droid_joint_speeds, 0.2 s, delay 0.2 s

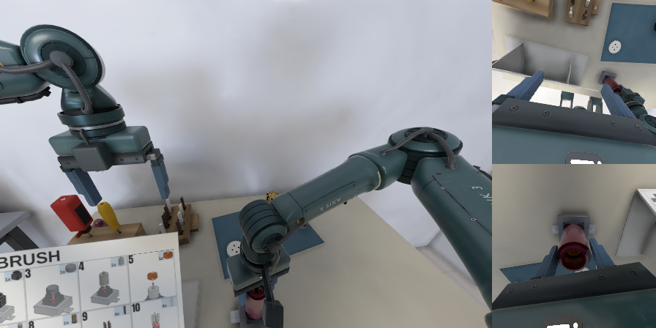R joints 101 27 -106 131 -90 75 -91, 289 -63 112, 0 1 -100, -23 97 1, 57. L joints 127 43 -99 108 -59 97 -114, 384 162 331, 0 0 -100, 0 -100 0, 110. Torso joints 315. Base. Head -9 29. Camera 119 -13 529, 86 -13 -49, -15 -99 0

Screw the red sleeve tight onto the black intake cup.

[-0.04, 0.02, 0.03, -0.01, 0.01, 0.03, -0.96, 0.58, 0.00, 0.00, 0.00, -0.01, 0.00, 0.00, 0.00, 0.00, -0.002, 0.000, 0.000, 0.00, 0.00, 0.00]
